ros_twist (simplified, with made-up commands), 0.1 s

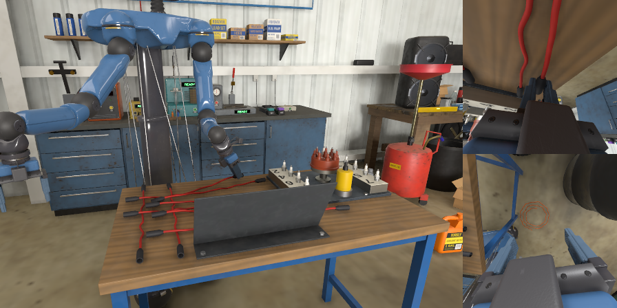R 490 -680 142, 0 0 -100, 0 -100 0, 94. L 520 100 40, 9 44 -89, -98 20 0, 18. Base. Camera 1443 -688 515, -74 60 -30, 63 78 0

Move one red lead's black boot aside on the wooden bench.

right_twist: {linear: {x: 0.000, y: 0.000, z: 0.000}, angular: {x: 0.00, y: 0.00, z: 0.00}}
right_gripper: {position: 0.094}
left_twist: {linear: {x: -0.017, y: 0.005, z: -0.051}, angular: {x: 0.08, y: 0.01, z: 0.06}}
left_gripper: {position: 0.000}
cmd_vel: {linear: {x: 0.000, y: 0.000}, angular: {z: 0.00}}
